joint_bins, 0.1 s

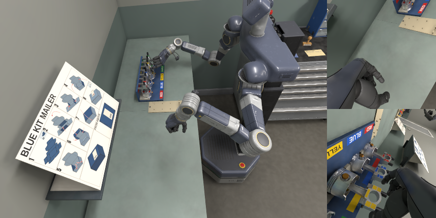R joints 59 33 -44 86 85 -60 -138, 611 -277 138, 95 2 -30, -2 100 1, 47, tips 15 4 124, 15 90 125, 6 43 74, -10 40 66, -22 39 60. L joints 78 87 -63 96 92 -96 -7, 419 372 241, -24 11 -96, -88 40 26, 12, tips 15 -27 124, 15 -65 125, 7 -43 74, -10 -40 66, -22 -39 60. Torso joints 591. Base. Camera 408 928 1074, 9 -64 -77, -100 -3 -9

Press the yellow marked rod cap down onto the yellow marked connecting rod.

124 131 129 122 130 130 126 125 128 128 128 128 128 128 128 128 128 128 128 128 128 128 128 128 128 128 128 128 128 128 31 128 128 128 128 128 128 128 128 128 128 128 128 128 128 128 128 128 128 128
